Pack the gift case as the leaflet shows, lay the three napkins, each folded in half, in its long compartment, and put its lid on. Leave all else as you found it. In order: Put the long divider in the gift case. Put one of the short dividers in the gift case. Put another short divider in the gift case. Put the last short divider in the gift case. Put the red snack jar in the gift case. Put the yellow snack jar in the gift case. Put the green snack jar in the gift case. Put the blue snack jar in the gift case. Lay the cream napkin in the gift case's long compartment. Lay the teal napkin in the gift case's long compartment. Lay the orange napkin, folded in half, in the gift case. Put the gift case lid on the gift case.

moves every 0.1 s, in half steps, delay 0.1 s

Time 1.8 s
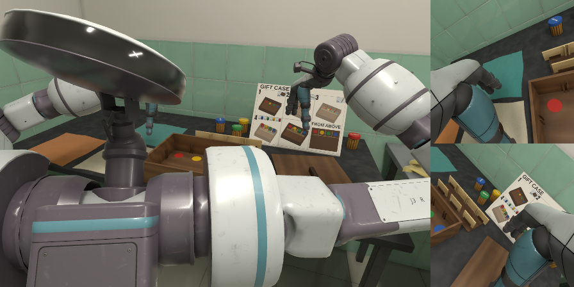C526 R571575461500600499492501600119t521486652i530630654m506630655e633578356 L440597496500600500507500400119t522514652i530370654m506370654e338577429

hold
R495502507t500503501i500497501m500496500
R487506517500502500500t500507501i500493501m500493500
R474510535500506500500t500510501i500490501m500490500
R457516556500510500500t500510500i500490500m500490500
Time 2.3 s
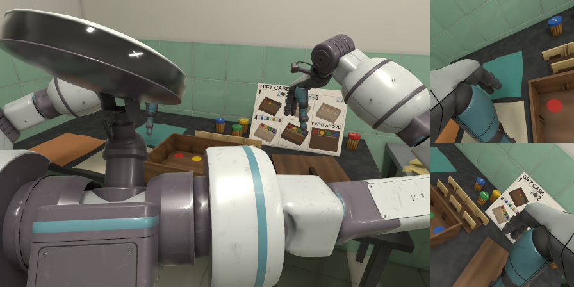C526 R570576463500600499493501600112t521492653i530623655m506625654e633576356 L440597496500600500507500400119t522514652i530370654m506370654e338577429

R446522571502512500500t500510500i500491500m500489500
R440526576502512500500t500510500i500490500m500489500
R439526578502512500500t500511500i500490500m500489500
R439526580502514502500t500511500i500490500m500490500e452384563
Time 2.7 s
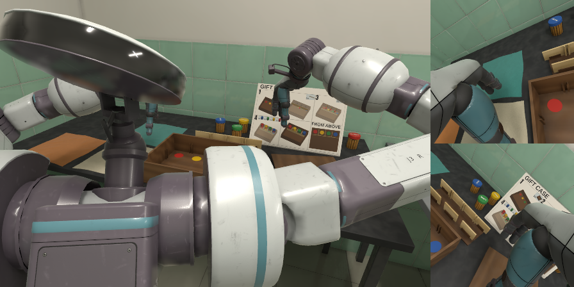C526 R559581477500600499501501600085t521505653i530610655m506610654e630550360 L440597496500600500507500400119t522514652i530370654m506370654e338577429

R440526582502514502500t500511500i500490500m500490500
R440528582502514502500t500510500i500490500m500490500
R439526580504514501500t500510500i500489500m500489500
R439526578504512501500t500509500i500489500m500489500
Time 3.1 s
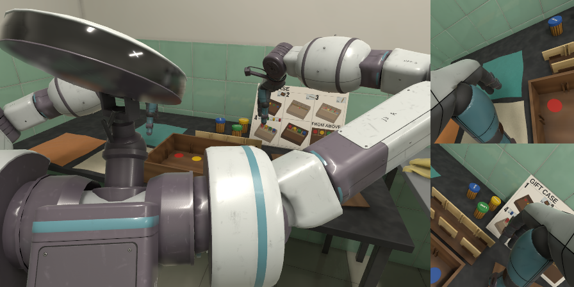C526 R547586493500600498511502599058t521518653i530597655m506597655e618527375 L440597496500600500507500400119t522514652i530370654m506370654e338576429

R439524578504512501500t500509500i500494500m500495500
R439524580502514500500t500502500i500496500m500496500
R439526580502514500500t500503500
R441528578502512500500i500496499
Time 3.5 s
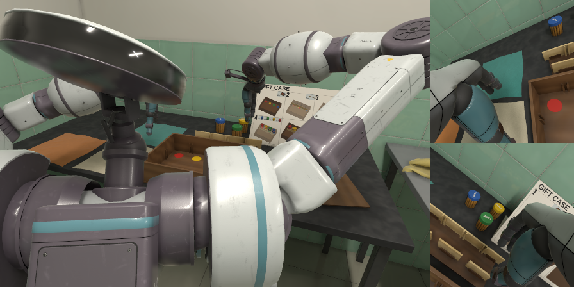C526 R535591509500600499521501598042t521526653i530588655m506589655e603515392 L440597496500600500507500400119t522514652i530370654m506370654e338576429

R448532572502510502500t501512498i500492498m500496499
R458538562502510502500t500501500i500500499m500499500e448510570
R467544555502508502500i500503500e469536565
R472552550502506500500i500504501e480548560
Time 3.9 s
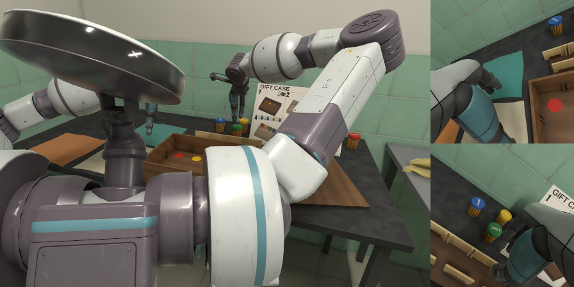C526 R525598523500600499528501596033t522532653i530584654m506586654e589512409 L440597496500600500507500400119t522514652i530370654m506370654e338576429

R476552547502504500500m500501500e486554555
R477548543502504500500e482544548
R482540534502504500500e482534538
R486528523e489526526
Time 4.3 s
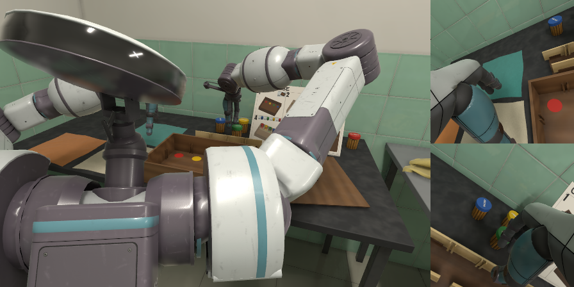C526 R520609532500600499531501595038t521529653i530587654m506587654e585522420 L440597496500600500507500400119t522514652i530370654m506370654e338577429

R492514512502502502500e498518513
R499506504
hold
hold
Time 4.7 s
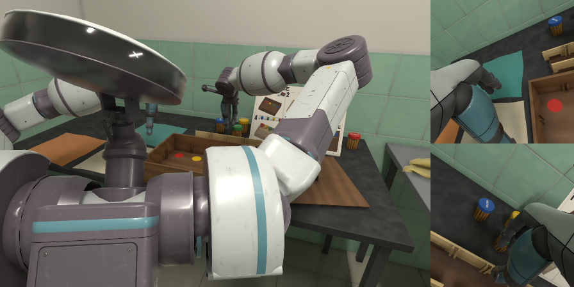C526 R519611535500600500532500595038t521529653i530587654m506587654e583525424 L440597496500600500507500400119t522514652i530370654m506370654e338577429

Rt500501500
R500504500
R500512500t501508498i500496499m500498499
R500526498t500502500i500499500m500499500
R498536498t500503500i500499500
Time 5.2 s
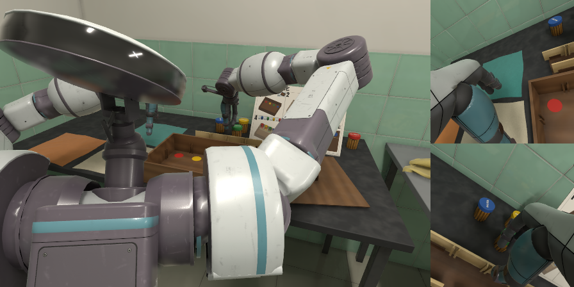C526 R519612535500600500532500595035t522531653i530586654m506587654e583526424 L440597496500600500507500400119t522514652i530370654m506370654e338577429

R500540498t501512497i500493498m500496499
R500540500500498500500t500499500i500500501m500499500
R500534500t500501500i500499500m500499500
R500530500t499493502i500503501m500500501
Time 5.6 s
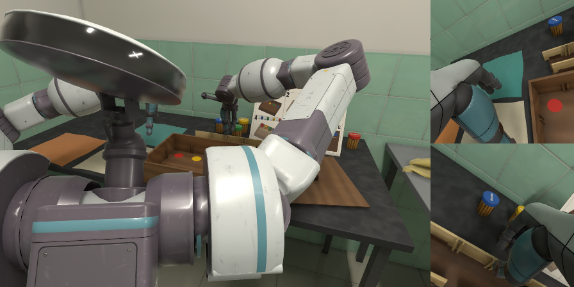C526 R518620534500600500532500595023t522539651i530581653m506584654e583528426 L440597496500600500507500400119t522514652i530370654m506370654e338577429

R500524500
R500524500
R500516500t500498500
R500512500
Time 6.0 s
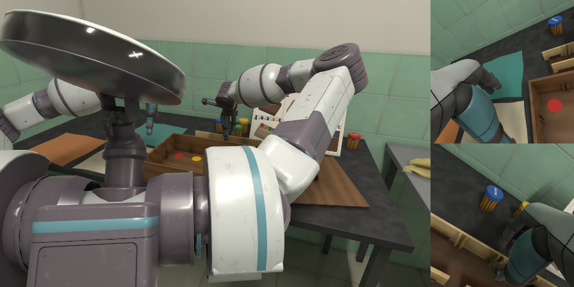C526 R518626534500600500531500595031t521533653i530584654m506584655e583530427 L440597496500600500507500400119t522514652i530370654m506370654e338577429

hold
hold
hold
Rt500503500i500497500m500496500
Rt500505500i500496500m500495500
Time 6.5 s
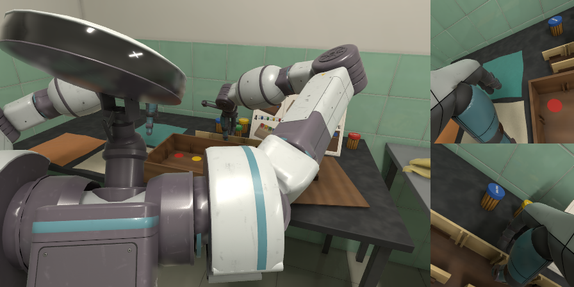C526 R518627534500600500531500595032t521532653i530584654m506584655e583531427 L440597496500600500507500400119t522514652i530370654m506370654e338577429

Ri500495500m500495500
Rt500504500i500495500m500495500
Rt500504500i500495500m500495500
Rt500504500i500495500m500495500
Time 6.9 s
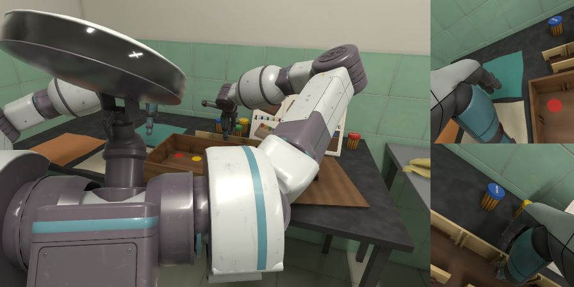C526 R518627534500600500531500595021t521537653i530579655m506578655e583531427 L440597496500600500507500400119t522514652i530370654m506370654e338577429

Rt500504500i500495500m500495500
Rt500504500i500495500m500495500
Rt500504500i500495500m500494500
Rt500504500i500495500m500497500
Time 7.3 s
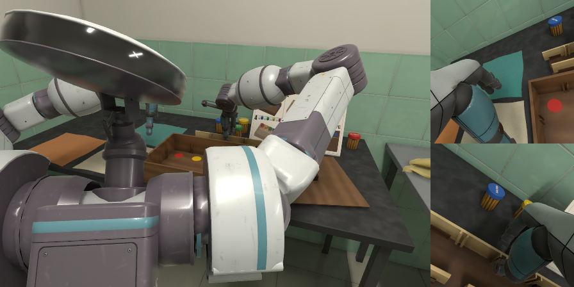C526 R518627534500600500531500595010t522541653i530572655m506572655e583531427 L440597496500600500507500400119t522514652i530370654m506370654e338577429

Rt500501500i500498500
Rt501514496i500492497m500495497
Rt503527490i500483493m500490495
Rt504537483i499477489m501487493
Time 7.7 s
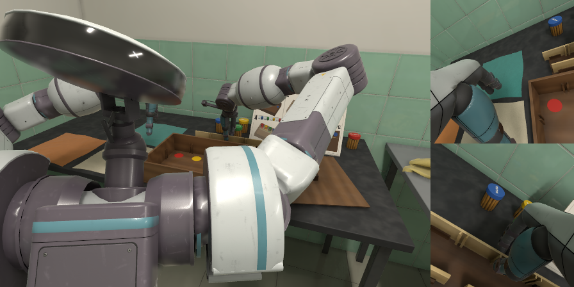C526 R518627534500600500531500595007t522543654i530570655m506570655e583531427 L440597496500600500507500400119t522514652i530370654m506370654e338577429

Rt504535484
Rt505535484i500476489m501485493
hold
hold
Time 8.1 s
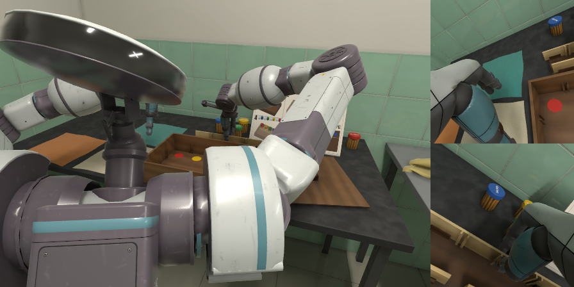C526 R518627534500600500531500595004t521545653i527569654m506570655e583531427 L440597496500600500507500400119t522514652i530370654m506370654e338577429

hold
R498496498
R498494498
R500488498
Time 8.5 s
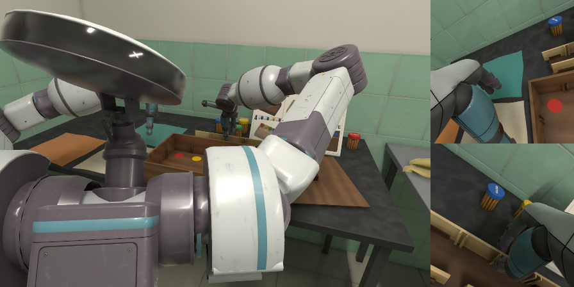C526 R518627534500600500531500595004t522545653i531569655m505569655e583531427 L440597496500600500507500400119t522514652i530370654m506370654e338577429

R500484500
R500480500
R500476500
R500466500
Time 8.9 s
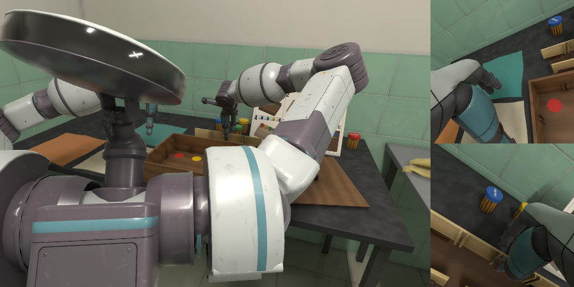C526 R518624534500600500531500595004t522545653i531569655m505569655e583530427 L440597496500600500507500400119t522514652i530370654m506370654e338577429

R500456498
R500446498
R499442496
R499442496
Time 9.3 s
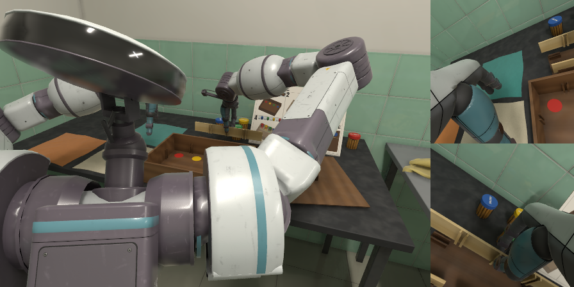C526 R518614534500600500531500595004t523545653i531569655m505569655e583526424 L440597496500600500507500400119t522514652i530370654m506370654e338577429

R500448498e502486489
R500462498e503492493
R500476500
R500488500
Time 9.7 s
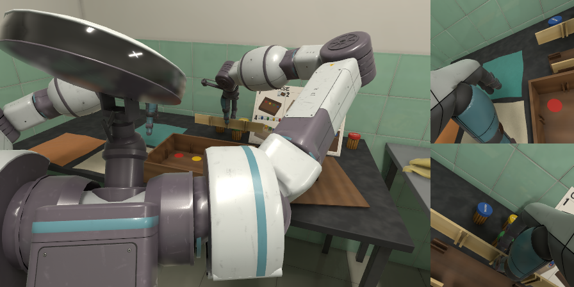C526 R518605533500600500531500595004t523545653i531569655m505569655e584523422 L440597496500600500507500400119t522514652i530370654m506370654e338577429

R500496500
hold
hold
R499500496500496500500t502535485
R499500492500490500500
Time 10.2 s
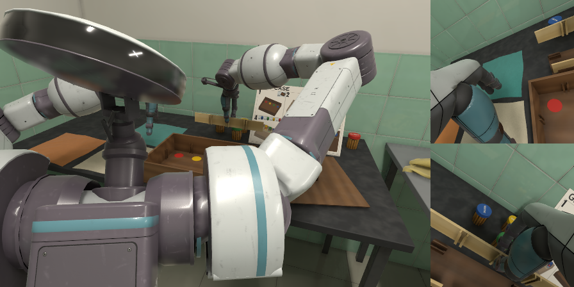C526 R518604534500600500531500595004t523545653i531569655m505569655e584523422 L440597496500600500507500400119t522514652i530370654m506370654e338576429

R498498488500480500500
R497496484500472500500
R494496481500466500500
R494498477500462500500
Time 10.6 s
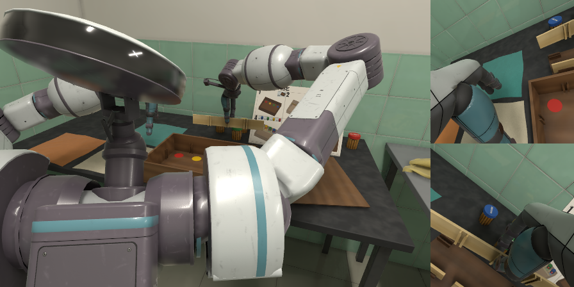C526 R517603531500600500516500599004t522545653i531569654m505569655e587524419 L440597496500600500507500400119t522514652i530370654m506370654e338576429

R494498479500462500500
R494496479500462500500
R494496479498464500500
R494496479498464500500
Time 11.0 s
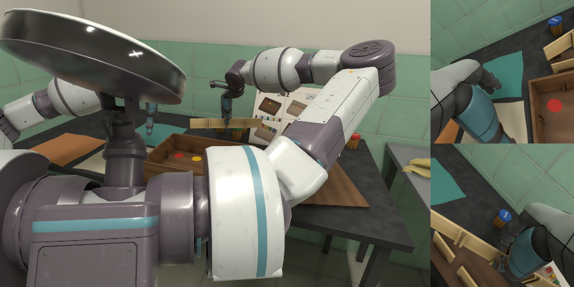C526 R516603526500600500489500599004t522545653i531569654m505569655e594527415 L440597496500600500507500400119t522514652i530370654m506370654e338576429

R494498479500462500500
R494498479500462502500
R494498479498462502500
R494496479498464500500e521534494
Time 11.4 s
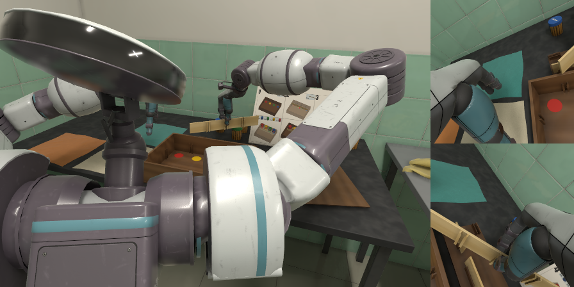C526 R515602522500600501463500593004t522545653i531569654m505569655e599531412 L440597496500600500507500400119t522514652i530370654m506370654e338577429

R494496479500464500500e519532494
R494498477498462500500
R494498479498462500500
R490498479498462500500
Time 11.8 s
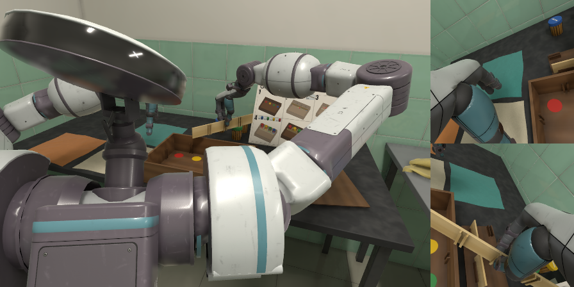C526 R513601517500600500440500580004t522545653i531569654m505569655e603537410 L440597496500600500507500400119t522514652i530370654m506370654e338577429

R490500477498464500500
R490500477500464500500
R488500478500464500500
R488500478498462500500
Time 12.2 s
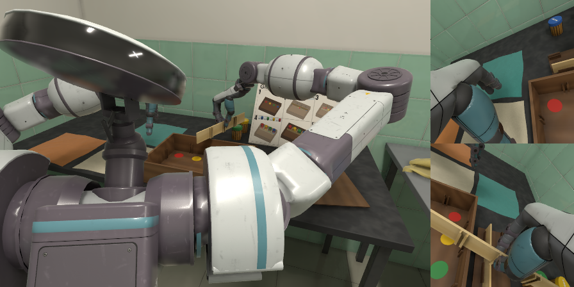C526 R511601513500600501421500562004t522545653i531569654m505569655e604541411 L440597496500600500507500400119t522514652i530370654m506370654e338577429

R488500480498462500500
R488500480498462500500
R486502478498464500500
R486500478498464500500
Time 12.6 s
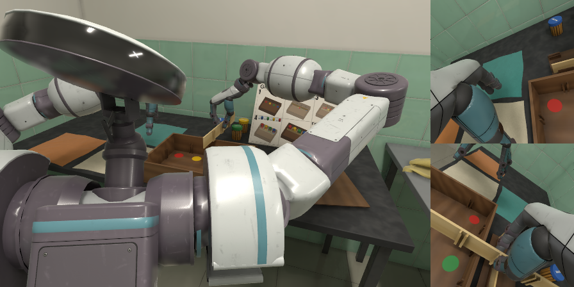C526 R509601508500600500408500538004t522545653i531569654m505569655e604545413 L440597496500600500507500400119t522514652i530370654m506370654e338577429

R488500478500462500500
R488500478500462500500
R488502478498464500500
R488500480498464498500
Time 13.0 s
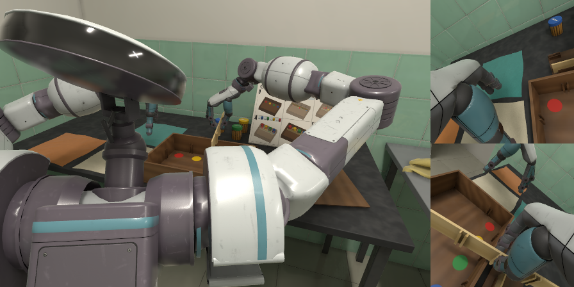C526 R506601504500600501401500513004t522545653i531569654m505569655e602547416 L440597496500600500507500400119t522514652i530370654m506370654e338577429

R488500480500462498500
R486500478500462500500
R486502478498464500500e480514526
R486502480498464498500
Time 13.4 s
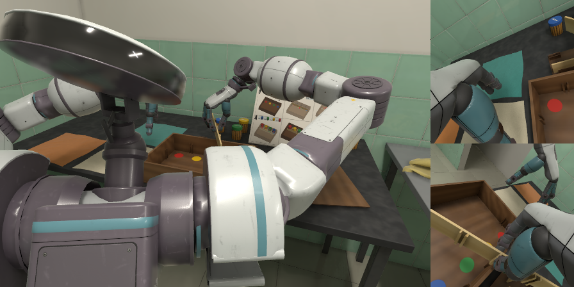C526 R504601499500600501401500486004t522545653i531569654m505569655e599548420 L440597496500600500507500400119t522514652i530370654m506370654e338577429

R485504482498462498500
R485504482500462500500
R483504483500464500500
R483502483500464500500
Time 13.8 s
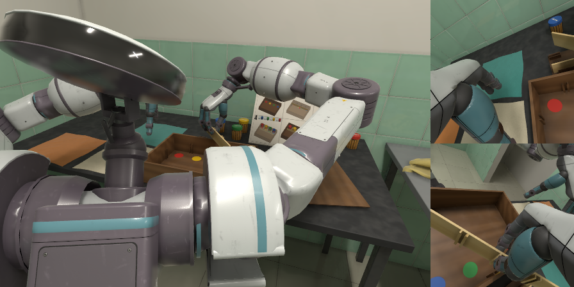C526 R501602495499600501408500460004t522545653i531569654m505569655e595550425 L440597496500600500507500400119t522514652i530370654m506370654e338577429

R485504482498464498500
R485506482498462498500
R485504484500464498500
R483504483500464500500t501535484m502485492
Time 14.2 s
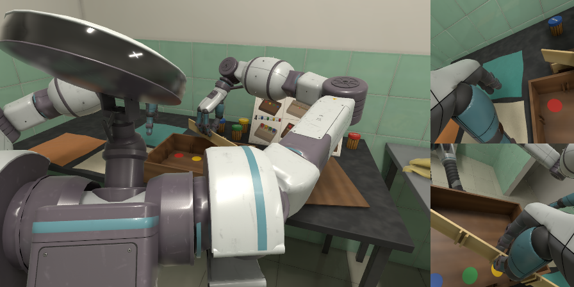C526 R497603492500600500422500438004t522545653i531569654m505569655e590551429 L440597496500600500507500400119t522514652i530370654m506370654e338577429

R483504483500464498500
R483504483500462498500
R483504483500462498500
R483504483500462500500m499486493
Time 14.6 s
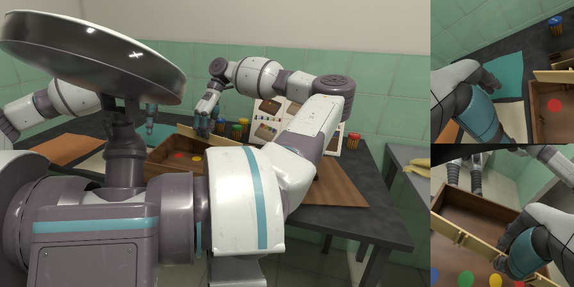C526 R494604488500600500441500419004t522544653i531568654m508569655e584550434 L440597496500600500507500400119t522514652i530370654m506370654e338577429

R485504482500464500500e473506521
R485502484500468498500
R490504488500476498500
R493502493498484500500
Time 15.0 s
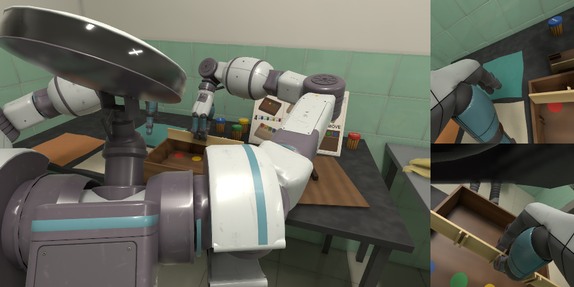C526 R491604485500600501462501407004t522545653i531569654m506569655e579551438 L440596496500600500507500400119t522514652i530370654m506370654e338576429

R497502496498492500500
hold
R500500500
Ri498476489m501485493
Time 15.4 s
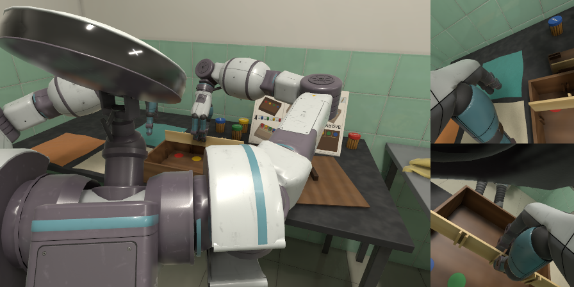C526 R490605484500600500467500406004t522545653i531569654m506569655e577551439 L440597496500600500507500400119t522514652i530370654m506370654e338576429

hold
R500500500498500500500
R500502500496500503500
R500506502
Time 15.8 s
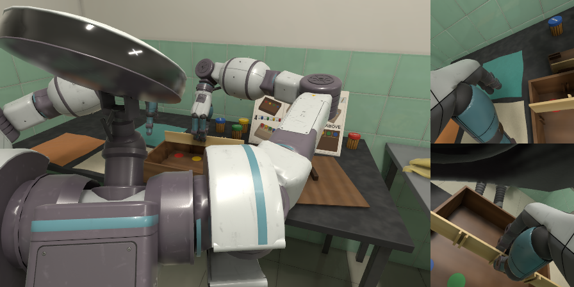C526 R490605484500600499467499406004t522545653i531568654m508569655e577551439 L440597496500600500507500400119t522514652i530370654m506370654e338576429

R500510502496500503500
R500512502
R500512500
R500512500
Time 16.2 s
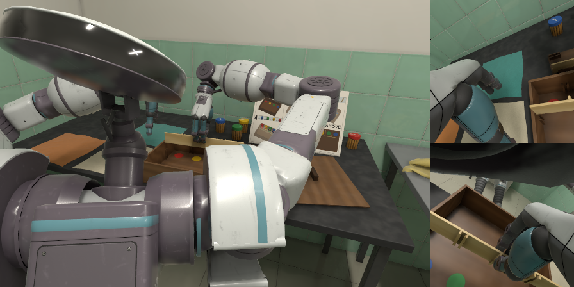C526 R490607484498600497467496406004t522545653i531568654m508569655e577552439 L440597496500600500507500400119t522514652i530370654m506370654e338576429

R500514500
R500516500
R500518500
R500520500t503535485m499484492
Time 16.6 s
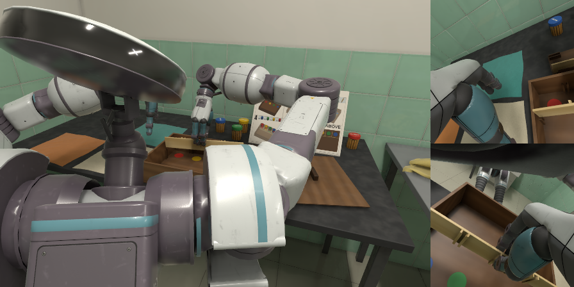C526 R490610484498600497467496406004t522545653i531568654m508570656e577553439 L440597496500600500507500400119t522514652i530370654m506370654e338576429

R500520500
R500516500
R500512500
hold
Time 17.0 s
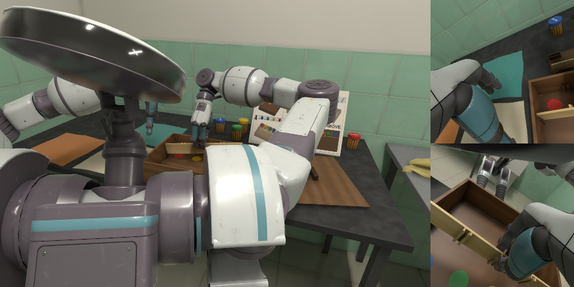C526 R490613484498600497467496406004t521544653i530568654m506569656e577555440 L440597496500600500507500400119t522514652i530370654m506370654e338576429

Ri498477489m501484491
hold
hold
R502498500501500504500
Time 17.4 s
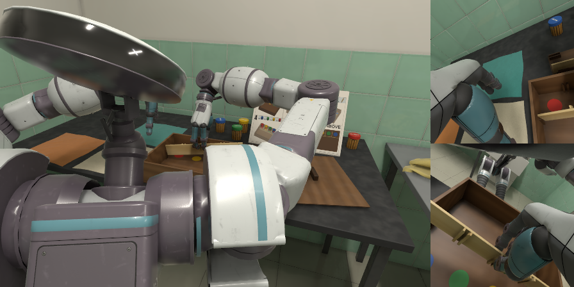C526 R490614484498600497467496406004t521544653i534567654m505569655e577555440 L440597496500600500507500400119t522514652i530370654m506370654e338576429

R502494500
R502490500503500506500
R500486500503500508500t505536484i494477489m502484491
R502486500504500509500
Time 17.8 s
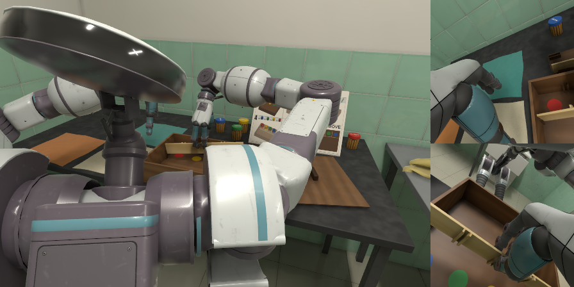C526 R490612484495600498467497406004t521544653i535567654m505569655e578555439 L440597496500600500507500400119t522514652i530370654m506370654e338576429

R504486499502500510500
R502488500501500508500
R500490500501500508500i499478489m500486492
R498494500499502504500
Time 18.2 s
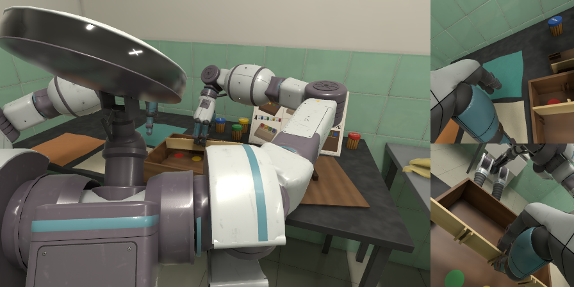C526 R490610484490599499467496406004t521544653i530568654m507568655e581555437 L440597496500600500507500400119t522514652i530370654m506370654e338576429

R498498500
R496500501498502502500i504479491
R496500501498500502500
hold
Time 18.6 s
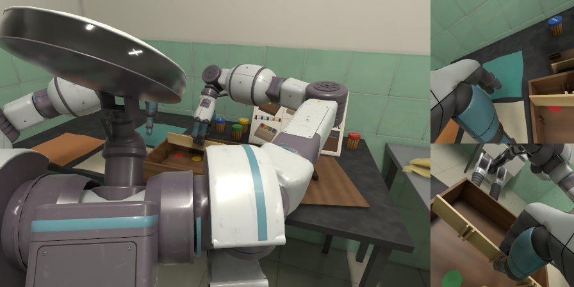C526 R490609484487599499466494406004t522544653i525569654m506567654e581556437 L440597496500600500507500400119t522514652i530370654m506370654e338576429

hold
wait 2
R500502500t503536484i504477490m501488494
R502504500502498500500
R504506499504498501500
